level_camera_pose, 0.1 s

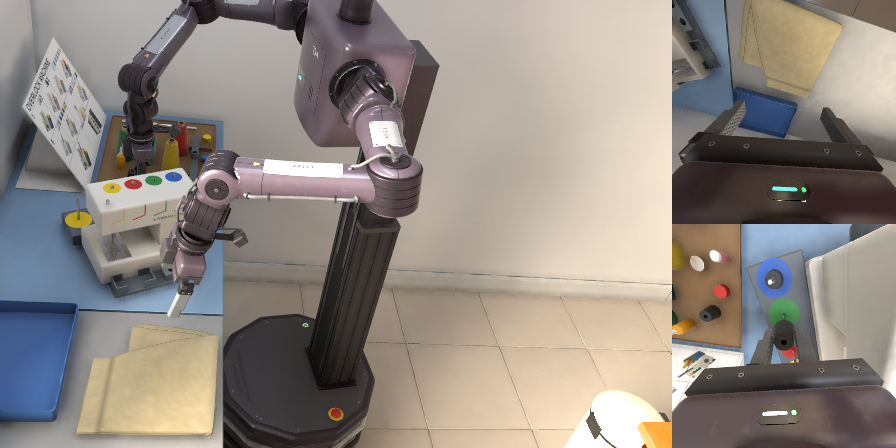R -320 1139 1554, 0 100 0, 37 0 -93, 30. L -140 963 980, -26 97 3, 27 11 -96, 110. Base. Camera 1282, 11 61 79, 98 -18 0
R420785639500600500537500407030 L465741495474597503527511404110 B500500500

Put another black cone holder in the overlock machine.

R420786639500600500537500407000
